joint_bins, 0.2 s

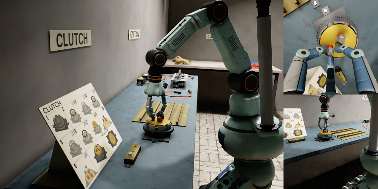R joints -28 17 107 -6 48 -90, 392 214 95, 0 0 -100, -54 84 0, 22, tips 0 -19 147, 17 9 147, -17 9 147. Torso joints 249. Base. Camera 290 1419 476, 13 -96 -24, -99 -14 3

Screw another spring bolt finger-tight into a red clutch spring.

128 128 128 129 128 50 40 128 128 128 128 128 128 128 128 128 128 128 128 128
